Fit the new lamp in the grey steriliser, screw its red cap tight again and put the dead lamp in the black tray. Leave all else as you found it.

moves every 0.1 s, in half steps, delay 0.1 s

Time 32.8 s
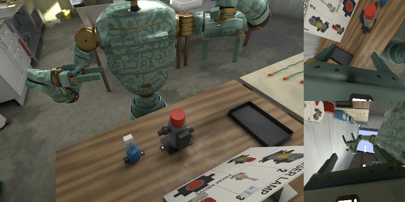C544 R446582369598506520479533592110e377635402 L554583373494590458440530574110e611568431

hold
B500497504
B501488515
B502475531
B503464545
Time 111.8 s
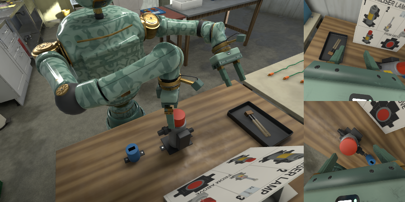C544 R509612336512599490481492402110e437577327 L574606368531566431409500458060e565589474

R418476451452448467500
R411472453446448467500
R413470460448454471500
R424470466453462478500
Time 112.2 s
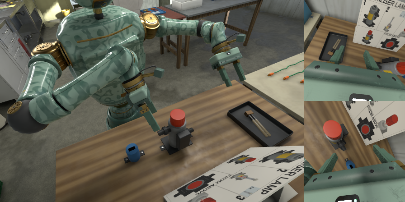C544 R492606327542584466510458410110e411579315 L574606368531566431409500458060e565589474

R440472475461470485500
R458478485471480491500
R474486491481488494500
hold
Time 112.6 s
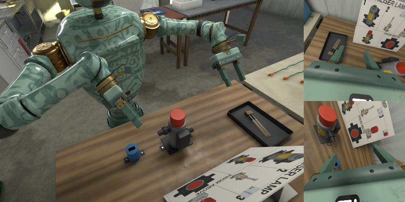C544 R480601322558569456521435427110e389580312 L574606368531566431409500458060e565589474

R496498499
hold
hold
hold
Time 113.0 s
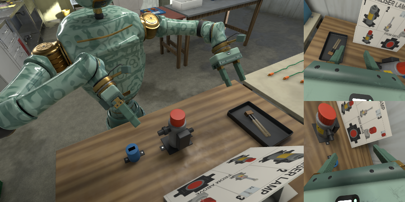C544 R479601322559567455521434428110e386580312 L574606368532566431409500458060e565589474

hold
hold
hold
hold
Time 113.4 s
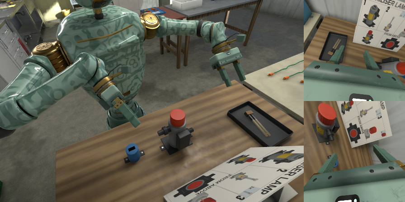C544 R479601322559567455521434428110e386580312 L574606368532566431409500458060e565589474

hold
hold
hold
hold
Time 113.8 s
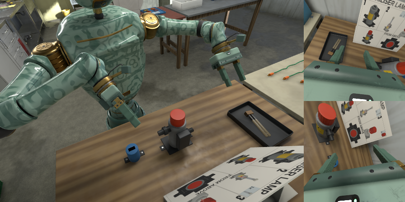C544 R479601322559567455521434428110e386580312 L574606368532566431409500458060e565589474

done
